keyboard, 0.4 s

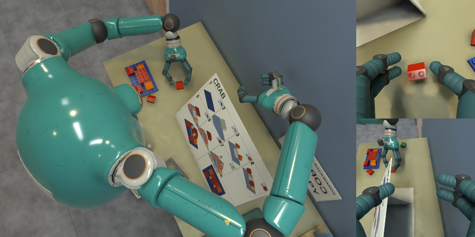R 231 797 374, -31 65 69, 91 0 41, 58, tips 0 -38 136, 12 37 137, -12 37 137. L 7 1084 522, 14 70 -70, -98 20 1, 41, tips 0 30 145, 12 -29 146, -12 -29 147. Base. Camera 1130, 0 95 31, 100 0 0

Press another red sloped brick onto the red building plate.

L> f17
